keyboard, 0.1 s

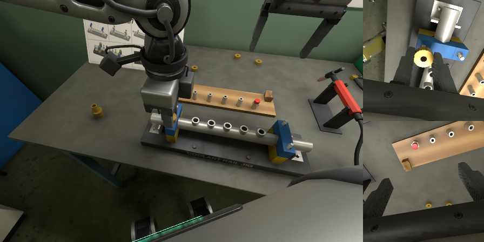R 220 171 333, 3 99 10, -96 0 29, 99. L -24 262 207, 1 100 0, 22 0 98, 26. Base. Head -17 54. Camera 388, 0 80 59, 100 0 0

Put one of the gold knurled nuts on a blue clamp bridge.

L> f2 x26
